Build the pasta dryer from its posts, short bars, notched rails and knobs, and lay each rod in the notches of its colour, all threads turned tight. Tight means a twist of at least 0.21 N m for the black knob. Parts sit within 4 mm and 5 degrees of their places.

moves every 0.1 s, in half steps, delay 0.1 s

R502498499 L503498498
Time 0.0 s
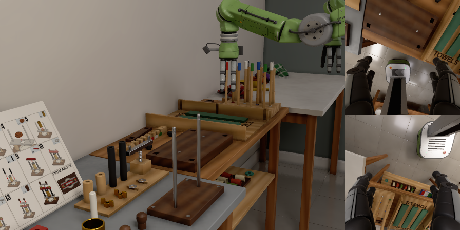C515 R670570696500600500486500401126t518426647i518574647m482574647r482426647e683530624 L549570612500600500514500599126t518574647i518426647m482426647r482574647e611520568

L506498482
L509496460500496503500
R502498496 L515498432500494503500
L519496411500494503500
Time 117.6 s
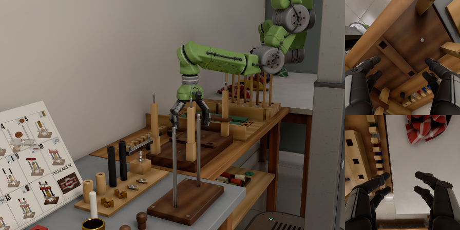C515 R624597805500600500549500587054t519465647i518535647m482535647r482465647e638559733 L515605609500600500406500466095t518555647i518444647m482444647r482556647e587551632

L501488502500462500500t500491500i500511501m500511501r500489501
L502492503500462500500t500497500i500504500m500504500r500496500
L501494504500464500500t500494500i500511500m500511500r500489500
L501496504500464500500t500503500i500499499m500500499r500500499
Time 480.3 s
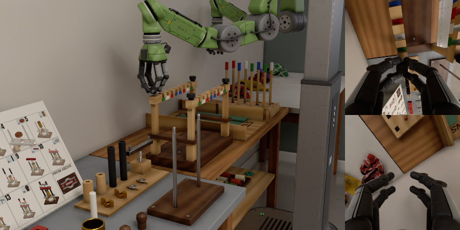C515 R558565816497600498411496455033t518475647i518525647m482524646r482475647e607525762 L484568589500600501575500434003t518509646i518490646m482492646r482509646e547530624

L503500500500602503500t501500500m500499500
L503500498500604503500t500499500m500502500r500498500
L503500498498604501500t500501500m500499500r500499500
L503500500500604500500
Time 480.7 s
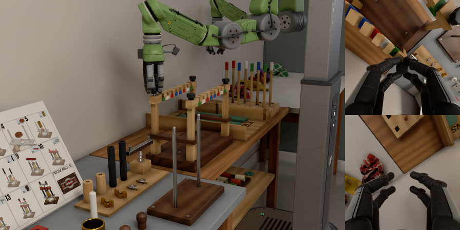C515 R558565816497600498411497455033t518475647i518525647m482524646r482475647e607525762 L484568589500600501515501401003t519509646i518490646m482492646r482509646e548527625

L503500500500604500500t500499500m500501500r500499500
L502498499500604503500t499500500m500499500r500501500
L503498500500604503500t500499500m500502500r500499500
L503498500498604501500
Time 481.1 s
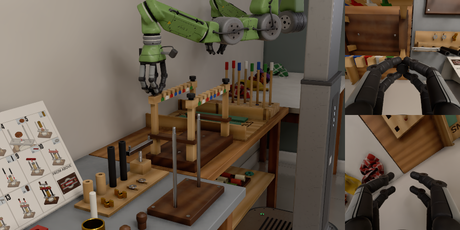C515 R558565816497600498411497455033t518475647i518525647m482524646r482475647e607525762 L484568589500600501443501418003t519509646i518490647m482492646r482509646e549523626

L503498500498604501500
L503498500501606502500
L504498499501604502500e500494500
L503498500500604503500e500504500
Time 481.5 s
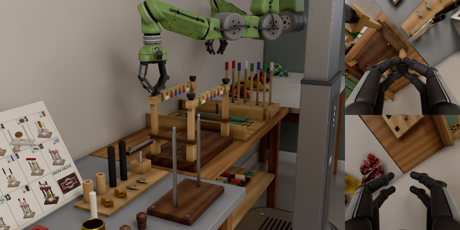C515 R558565816497600498411497455033t518475646i518525647m482524646r482475647e607525762 L484568589500600501402500481003t519509646i518490647m482493646r482509647e549519626

L503498500498606501500
L502498499498606501500e497498500
L502498499500604500500e497504500
L503498500501604502500
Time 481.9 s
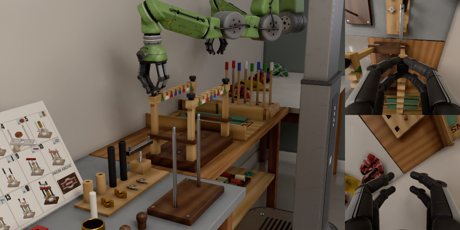C515 R558565816497600498411497455033t518475646i518525647m482524646r482475647e607525762 L484568589500600501416500554003t519509647i518490647m482494646r482509647e550519626

L503498500501606502500
L503498500500598503500
L503498500498562501500
L503498500500524500500
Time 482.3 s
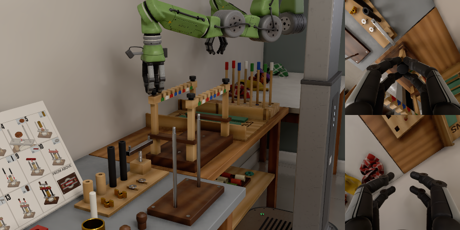C515 R558565816497600498411497455033t518475647i518525647m482524646r482475647e607526762 L484569589500600501475499597003t519509647i518490647m482494646r482509647e550517626

hold
hold
hold
Lt499503500i500499500m500496500r500502500
L503498500500494500500t499508500i500493500m500490501r500507500
